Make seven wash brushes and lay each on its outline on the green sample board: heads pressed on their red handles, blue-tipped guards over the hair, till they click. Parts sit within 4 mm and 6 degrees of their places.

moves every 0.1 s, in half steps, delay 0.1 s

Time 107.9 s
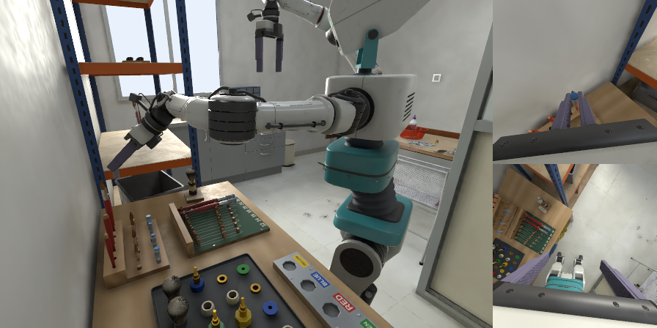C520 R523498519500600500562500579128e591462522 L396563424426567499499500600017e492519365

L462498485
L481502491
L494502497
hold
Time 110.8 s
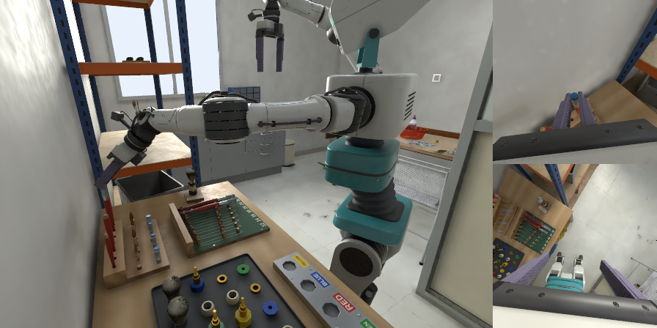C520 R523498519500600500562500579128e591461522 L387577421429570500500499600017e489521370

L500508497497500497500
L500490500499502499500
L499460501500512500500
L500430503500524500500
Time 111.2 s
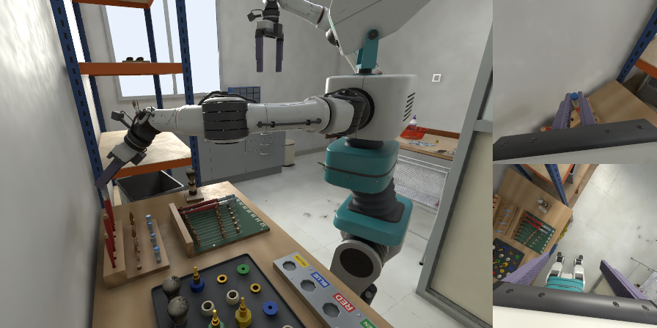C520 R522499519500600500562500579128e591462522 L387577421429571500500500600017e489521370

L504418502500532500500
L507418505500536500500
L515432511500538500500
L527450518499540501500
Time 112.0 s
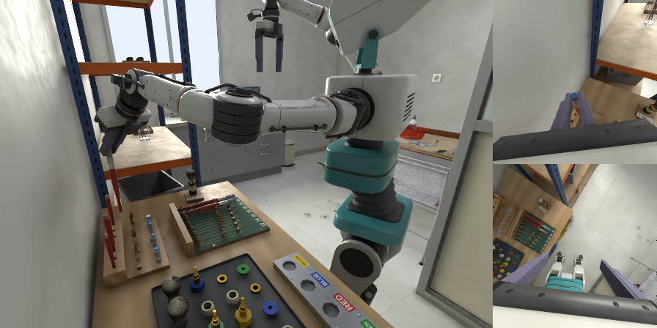C520 R523498519500600500562500579128e591462522 L395553428438572532549504587017e495519361

L535510557473528500500e484480528
L536514554473526500500
L536516554473526500500
L538520554470526500500
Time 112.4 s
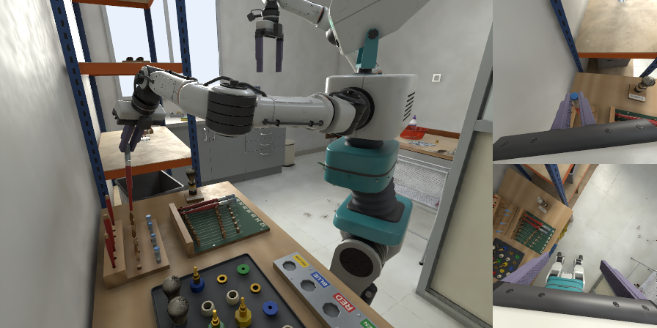C520 R523498519500600500562500579128e591462522 L403555440445578530566519572017e492515366

L540522553470526500500
L541524552472524501500
L543528547473524500500
L544530546473526500500e485486543
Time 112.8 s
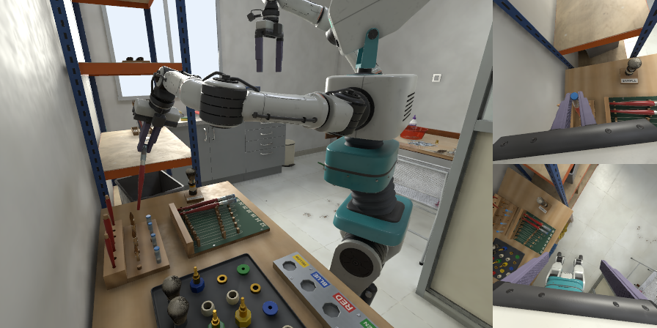C520 R523498519500600500562500579128e591462522 L412560452450584522579533552017e488513375

L546530542470526500500e488482543
L549530539470526500500
L551534538472524501500
L551538535472524501500
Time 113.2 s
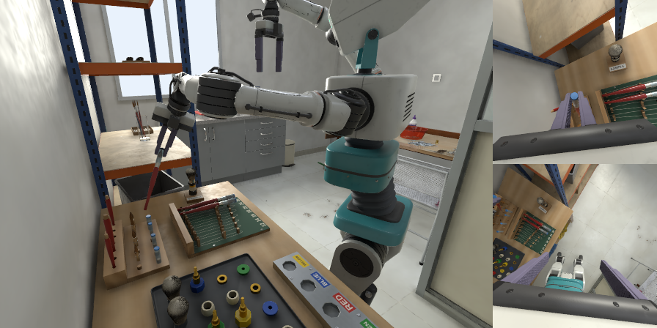C520 R523498519500600500562500579128e591462522 L422566462453587513586542527017e485510384

L552538531472526499500
L554538527472526499500
L554540524472524501500
L554542521472524501500
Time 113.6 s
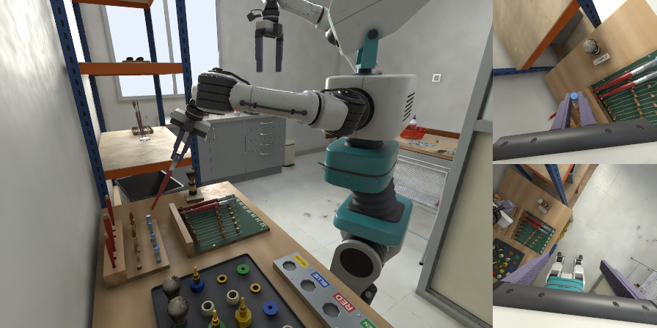C520 R523498519500600500562500579128e591462522 L434575469454589502589546501017e483510394

L556542517472526499500e496498547
L556542511472526499500e499494547
L556540508472524501500e499500547
L556540506472524501500
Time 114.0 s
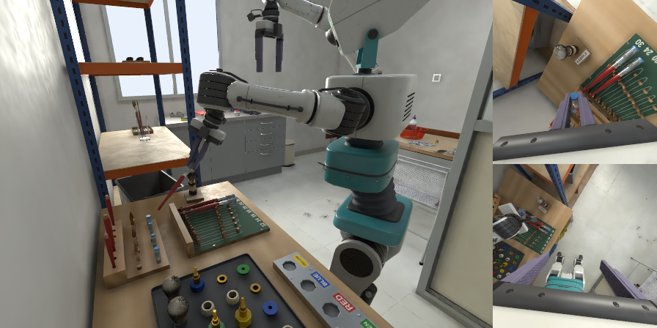C520 R523498519500600500562500579128e591462522 L446584472453588492586543474017e482510404

L555542501470526500500
L555544498470526500500
L554542494472524499500
L554542491473524500500
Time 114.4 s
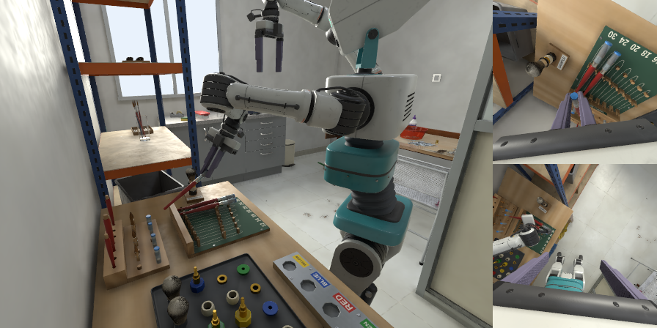C520 R523498519500600500562500579128e591462522 L458593473450585482578535449017e482512415

L552540488472526501500
L550540484470524500500
L550540481470524500500e510514547
L551542478472524501500e513518550
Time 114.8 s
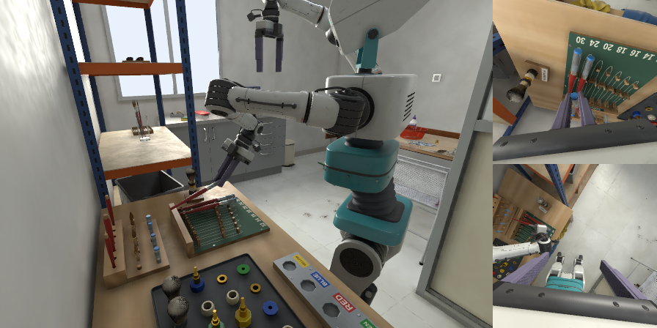C520 R523498519500600500562500579128e591462522 L470602470445579474566522429017e483516425

L549542477472524501500
L546542477473524500500
L536538481480518499500
L523532487487510498500
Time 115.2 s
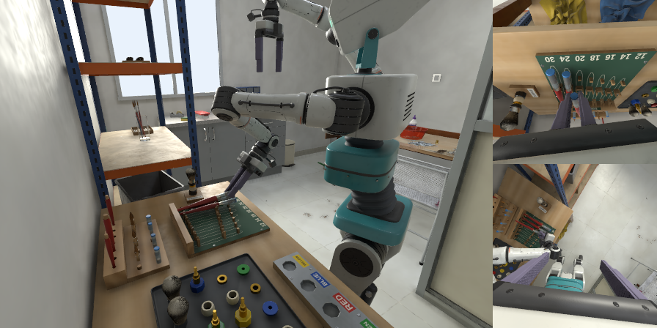C520 R523498519500600500562500579128e591461522 L481612465439573468551505414017e486521435

L510520493493504498500
L501506499497502500500
hold
hold
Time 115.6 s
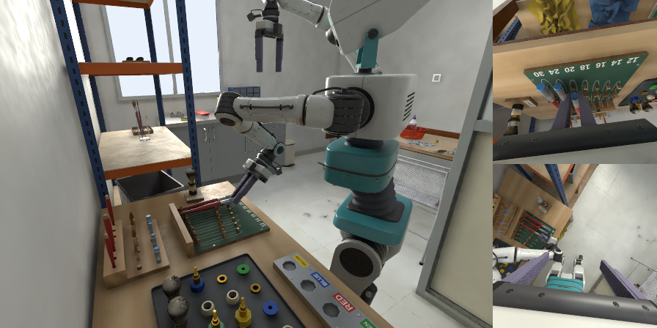C520 R523498519500600500562500579128e591461522 L484616464438571467547499412017e487525438

hold
L500506500
L499514501500502500500
L499520501
L500520500
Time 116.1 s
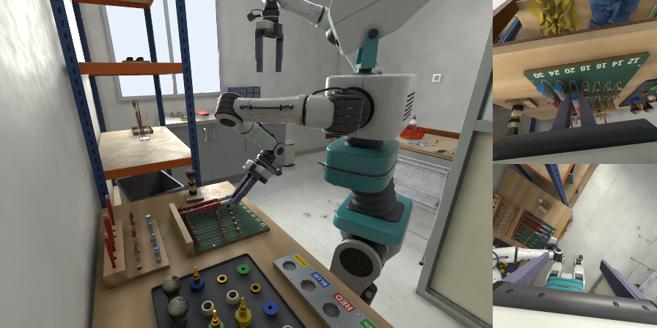C520 R523498519500600500562500579128e591461522 L483618464438571467546500411017e487526439

L499518499
L497514500
L497510500
L499508499
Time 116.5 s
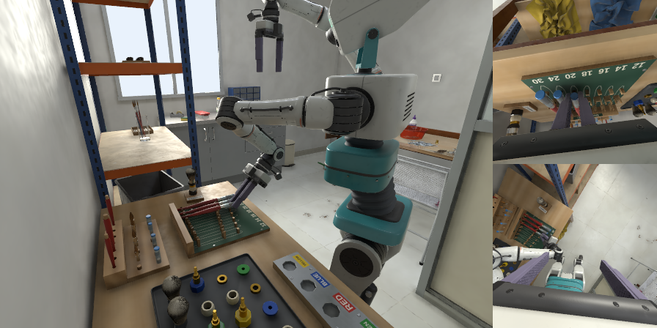C520 R523498519500600500562500579128e591461522 L483622464438571467546500411017e488528439

hold
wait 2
L500500500500500500510
L500500500500500500505
hold
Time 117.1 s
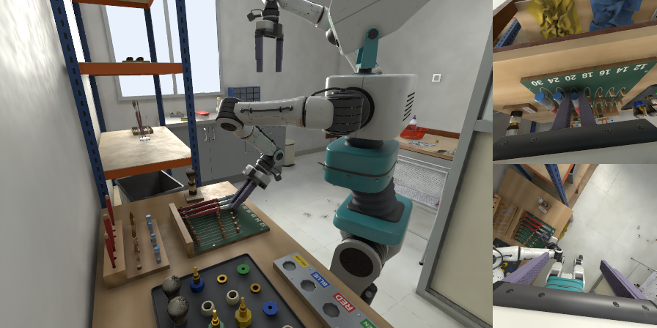C520 R523498519500600500562500579128e591461522 L483623464437571467546500411017e488529439

hold
hold
hold
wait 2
L499482499
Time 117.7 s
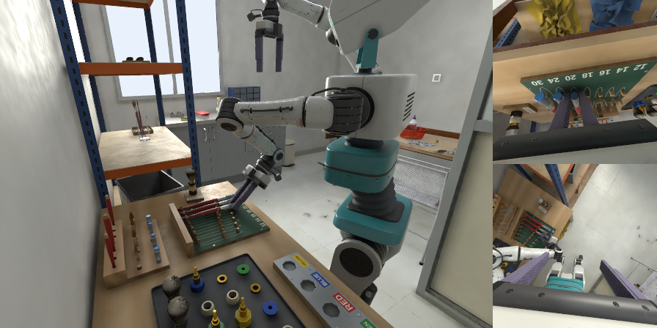C520 R523498519500600500562500579128e591461522 L483623464437571467546500411022e488529439

L492462497501498501500
L475448490507492502500
L460444482511486503500e482452454
L443452476517478504500e482456441
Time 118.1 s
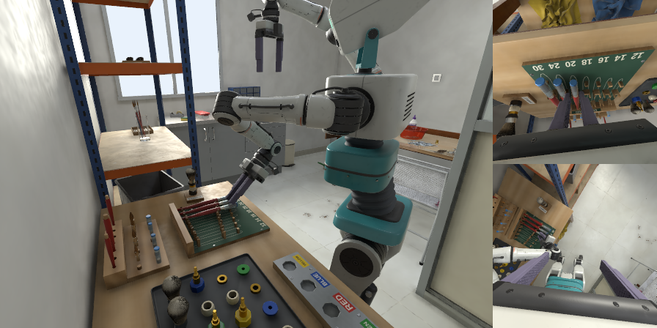C520 R523498519500600500562500579128e591461522 L479614462438571467549503413022e486524435

L432464473520472504500
L429470472522468507500
L436476474522470507500
L444482480522470507500
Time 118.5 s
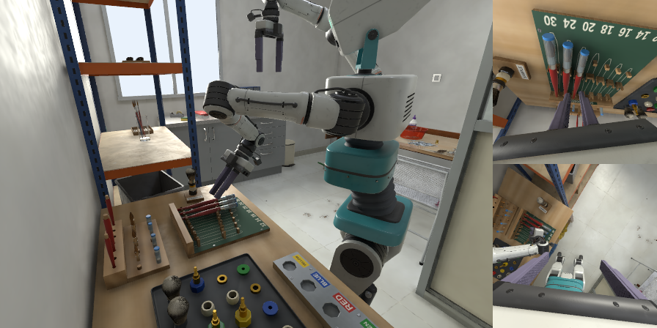C520 R522498519500600500562500579128e591462522 L465606456442574466566518427022e482516421

L451486485522470507500
L457490485522470507500
L460492485522470507500
L461494487522470507500
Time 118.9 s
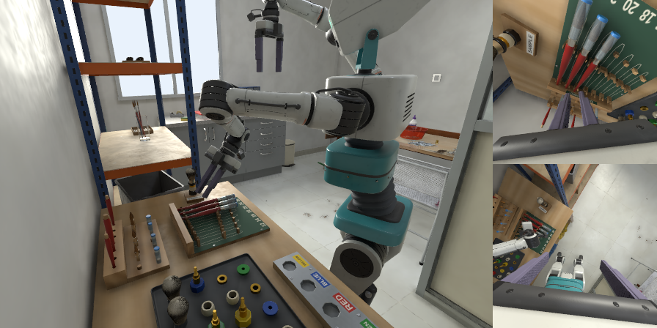C520 R523498519500600500562500579128e591462522 L454603452447578466580532449022e481515410

L462496488522470507500e500498476
L464498490522470507500
L464496490522470507500
L467498490522470507500
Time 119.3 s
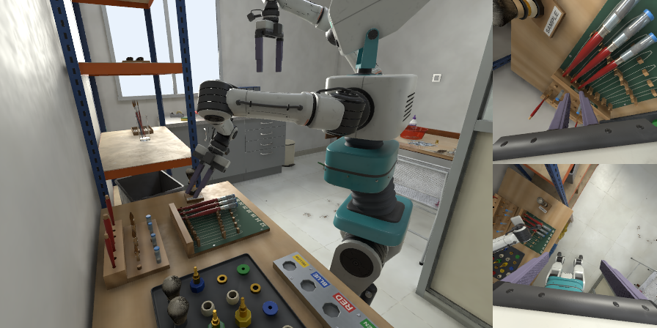C520 R523498519500600500562500579128e591462522 L446602450451581468587543475022e481515404

L467498490524470508500
L465498491525470507500
L464496490524470505500
L465496488522470507500
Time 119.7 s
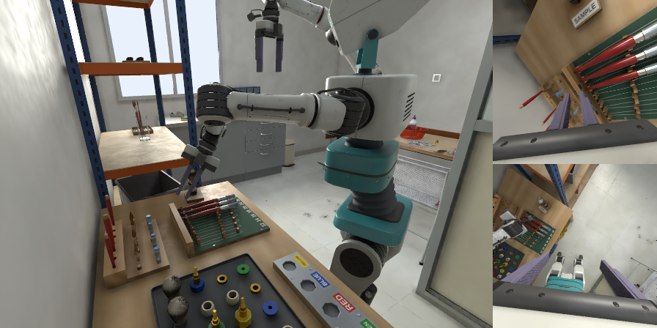C520 R523498519500600500562500579128e591462522 L438602448454584472587549504022e481517399

L467498490522470507500
L465498491522470507500
L465498491522472507500
L465498488522470507500e504500480
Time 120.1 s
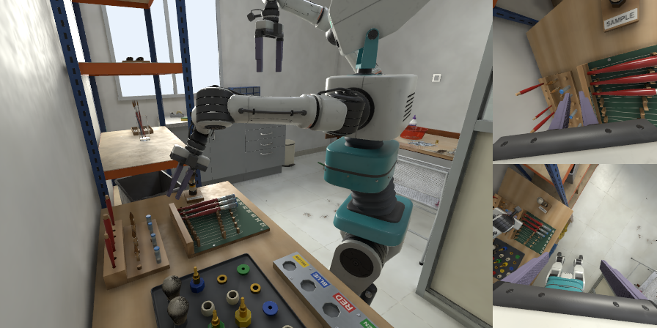C520 R523498519500600500562500579128e591462522 L431601445456586476580550532022e481519394

L465498488524470505500e502502485
L465496491524470505500e504500483
L467498490522470507500
L465498491522470507500
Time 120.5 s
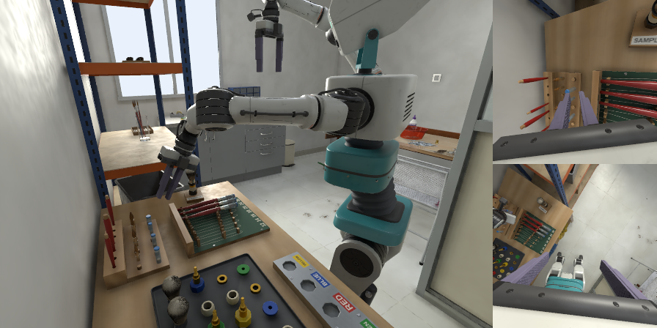C520 R523498519500600500562500579128e591462522 L423601443457588481568545558022e482519391

L465498491524470508500
L465496488522470507500
L465498488522470507500
L465498491522470507500
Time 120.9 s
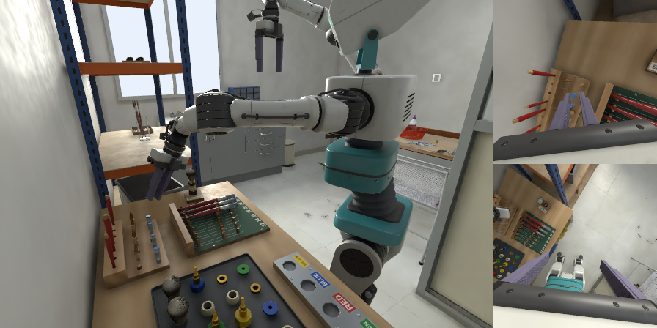C520 R523498519500600500562500579128e591462521 L415600441456589486549537579022e482521388

L467498490522470507500
L467498490525470507500
L467500490522470507500
L465500491522470507500
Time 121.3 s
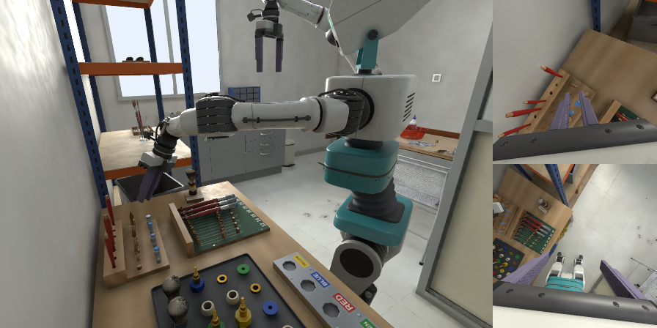C520 R523498519500600500562500579128e591462521 L408600438454589492527523593022e483522386

L464504493522472507500
L464510493522472507500
L465516494522472507500
L472520496518478505500
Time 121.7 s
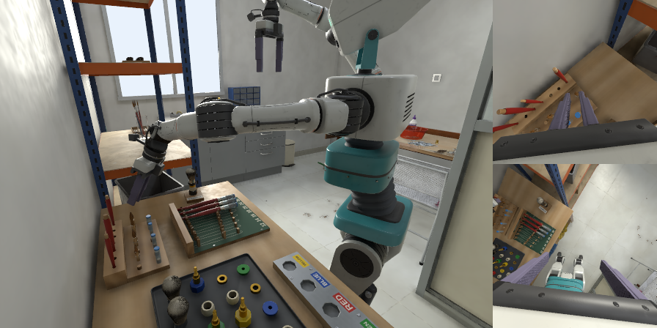C520 R523498519500600500562500579128e591462521 L400601437452588496505507600022e483525386

L480518499511486503500e497502511
L490512501e500498506
L497502500501498501500
L501500499
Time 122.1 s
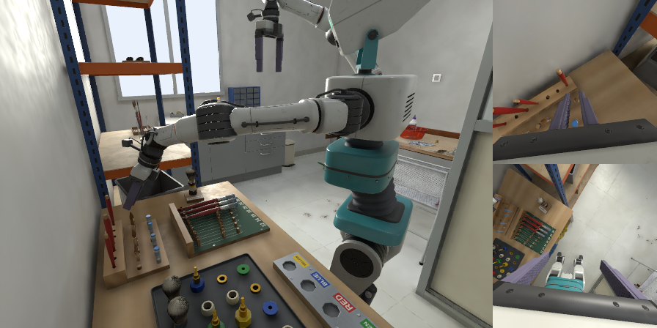C520 R523499519500600500562500579128e591462521 L396605436450587498496500600022e482526388

hold
hold
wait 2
L500518500
L500536500
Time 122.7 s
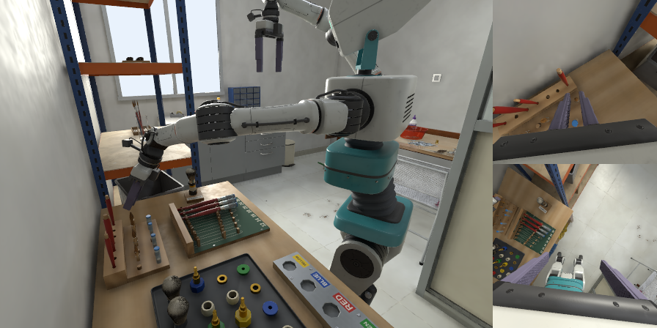C520 R523498519500600500562500579128e591463521 L396605436450587498495500600022e482526388

L499552501
L499558501
L500552500
L500540500
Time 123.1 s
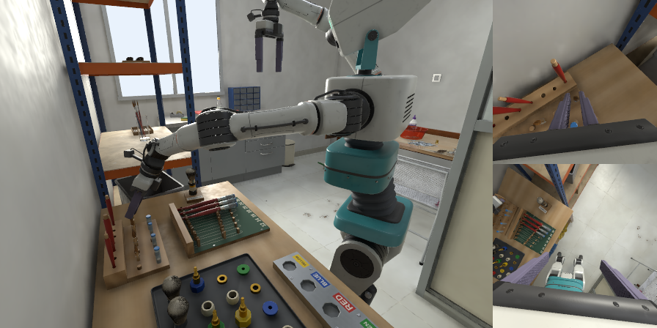C520 R523498519500600500562500579128e591463521 L396615436450587498495500600022e482531390

L500524500
L500510500
hold
hold
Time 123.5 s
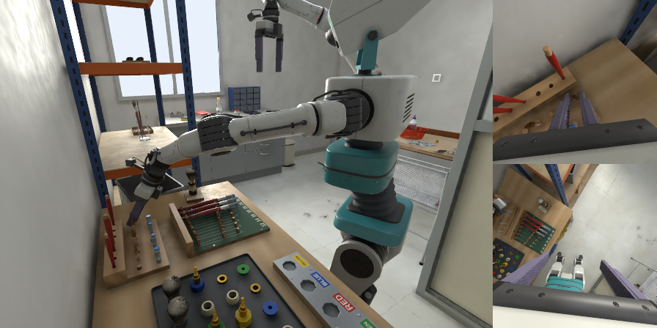C520 R523498519500600500562500579128e591463521 L396621436450587498495500600022e482534392

L500500500500500500478
hold
hold
hold
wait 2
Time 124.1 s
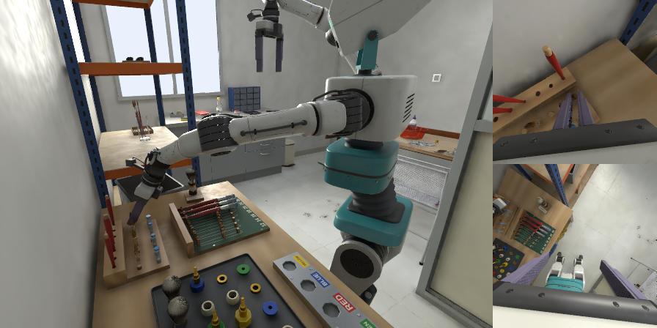C520 R523498519500600500562500579128e591463521 L396621436450587498495500600012e482534392

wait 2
L500484500
L500464500
L500438500e499466487
L503420497
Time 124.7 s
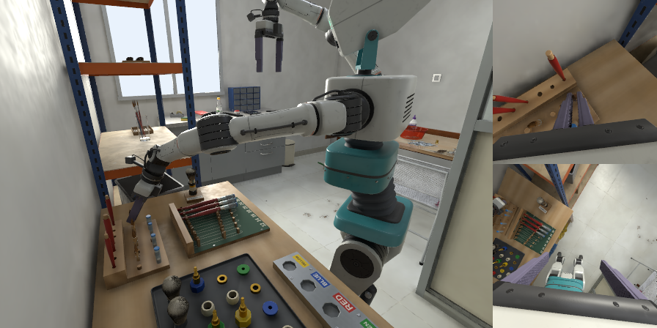C520 R522498519500600500562500579128e591463521 L396617436450587498495500600012e482532390

L506410483
L513416464
L521428443500502500500
L528440426
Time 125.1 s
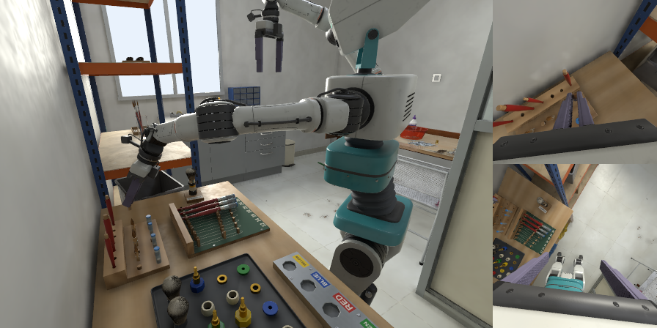C520 R523499519500600500562500579128e591462522 L398599432450586498495500600012e484524382

L531446421499502499500
L531448421499502499500
L529450419
L522452420500502500500
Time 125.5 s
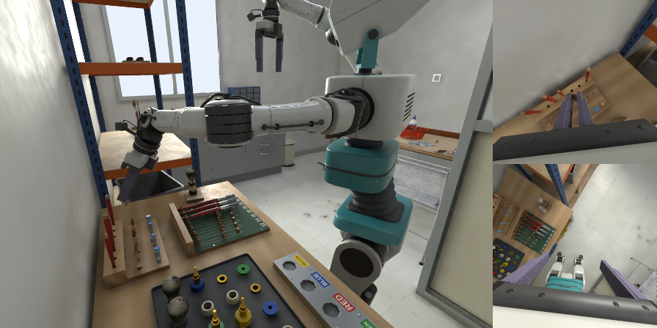C520 R523498519500600500562500579128e591462522 L404586416450586499497500600012e492522365

L499466428
L476480441
L465494459499500499500
L469502477
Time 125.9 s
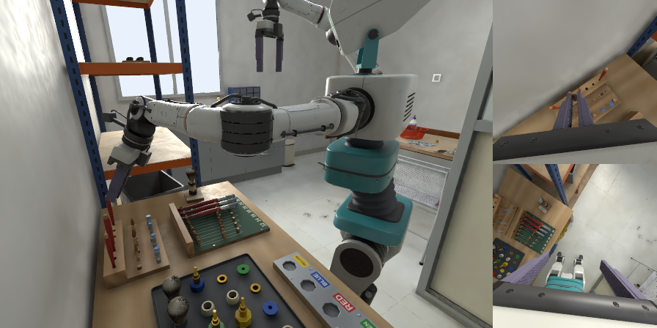C520 R523498519500600500562500579128e591462522 L405578400450586499499500600012e499522356

L482502489
hold
hold
hold
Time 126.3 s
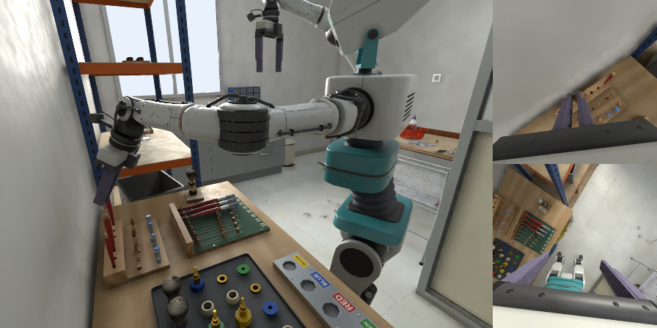C520 R523498519500600500562500579128e591462522 L401578397450587499499500600012e498522357

hold
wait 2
L499510501
L499520501
L500520500
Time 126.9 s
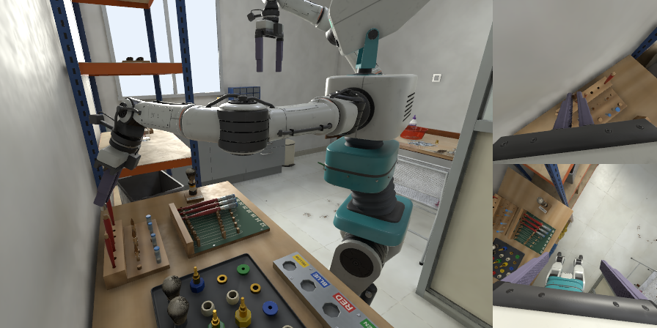C520 R523498519500600500562500579128e591462522 L401580397450587499499500600012e498522357

L500516500
L500514500
L500514500
L500514500
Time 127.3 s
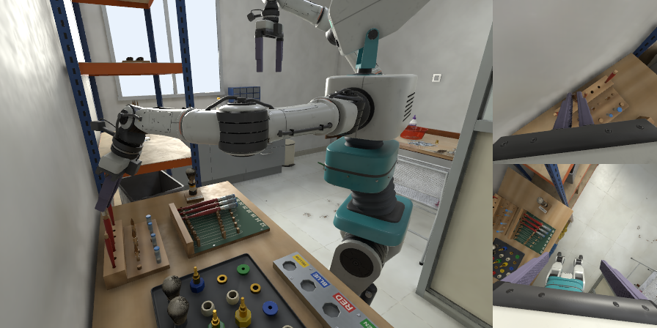C520 R523498519500600500562500579128e591462522 L401583397450587499499500600012e498523357

L501514499
L503514497
L503512497500500497500
L500512497
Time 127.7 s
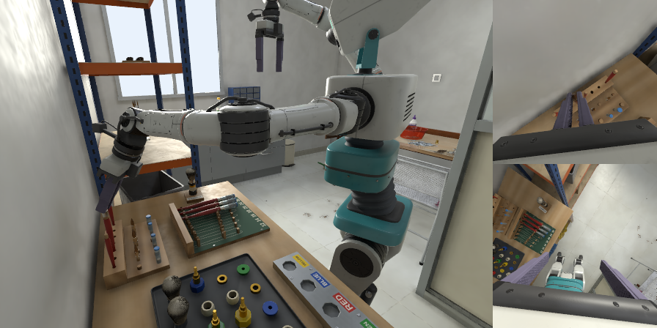C520 R523498519500600500562500579128e591462522 L401584397449586499499500600012e498523357

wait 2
L501508499
L501510499
L503518497499500496500
L503526497
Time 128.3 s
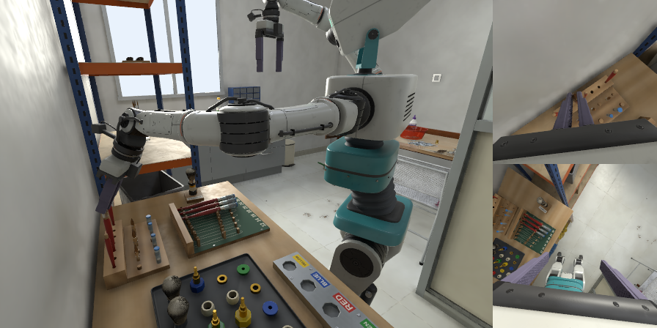C520 R523498519500600500562500579128e591462522 L400585397450586500499500600012e498523357

L503532494499500493500
L505538493
hold
L502530493
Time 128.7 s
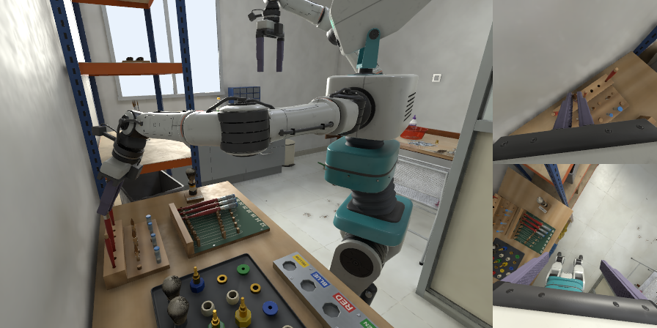C520 R523498519500600500562500579128e591462522 L401586397450587500499499600012e497523357

L503530492499500493500
hold
hold
L502518496499500496500
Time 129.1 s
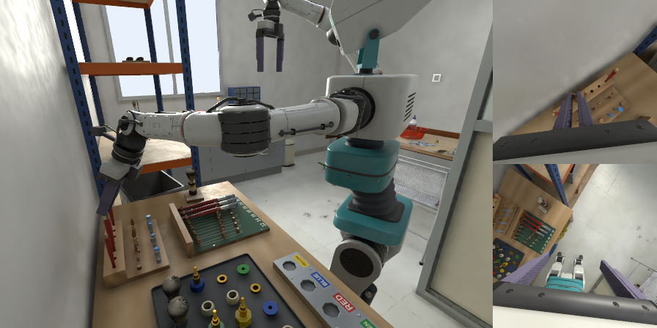C520 R523498519500600500562500579128e591462522 L401586397450587500499499600012e498523357

L500508497499500499500
L499504499
L500500500497500500510
L500500500499500501509
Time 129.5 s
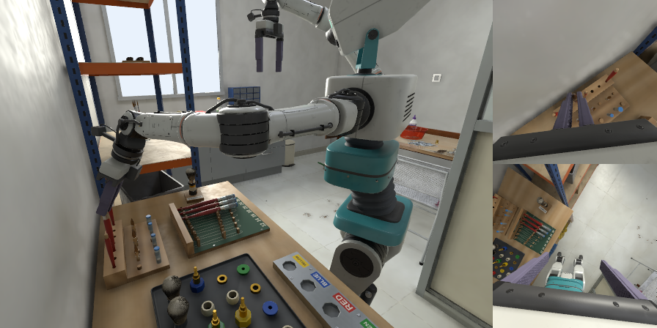C520 R523498519500600500562500579128e591462522 L401586397450587500499499600012e498524357

L500500500500500500500
hold
hold
hold
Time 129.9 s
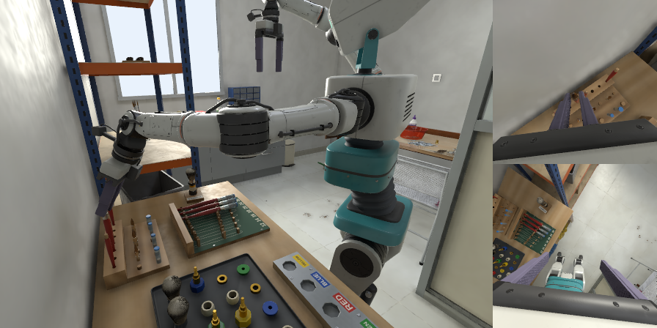C520 R523498519500600500562500579128e591462522 L401586397450587500499500600021e498523357

hold
hold
hold
L514500501
L533500500
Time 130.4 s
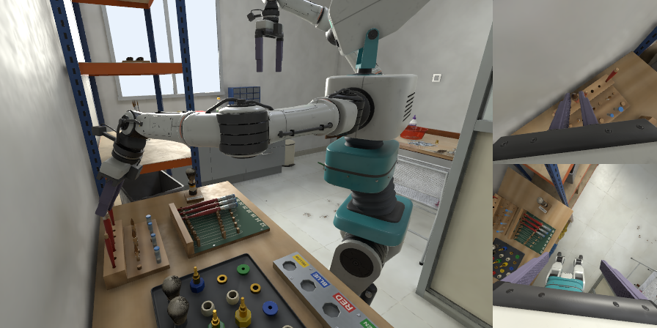C520 R523498519500600500562500579128e591462522 L401586397450587500499500600021e498523357

L555502504
L567506515500498503500
L552516542500498508500
L526528571499498514500
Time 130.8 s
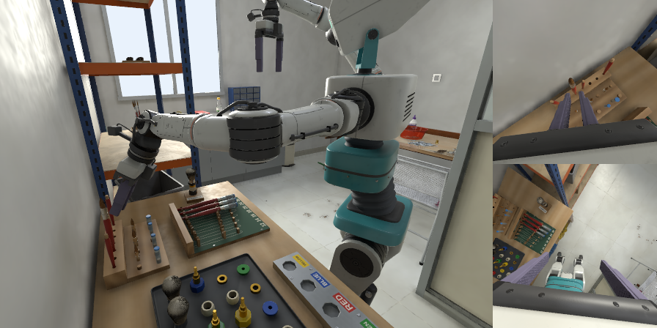C520 R523498519500600500562500579128e591462522 L411587399449586499499500600021e503524351

Re500500500 L504534588499498517500e466496537
L491534592499498517500e455494552
L486530591501498518500
L489536589501498518500
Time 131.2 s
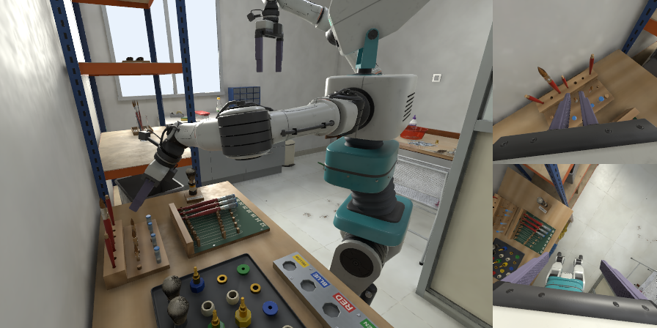C520 R523498519500600500562500579128e591462522 L414593416439579498497501600021e497524357

L491542576501498516500
L491546559499498511500
L496542534
L499534511
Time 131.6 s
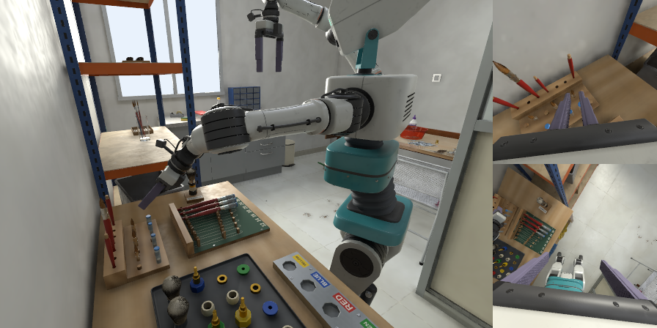C520 R523498519500600500562500579128e591462522 L411602433430572496495501600021e488527372

L500518500501502501500
hold
L500500500
hold
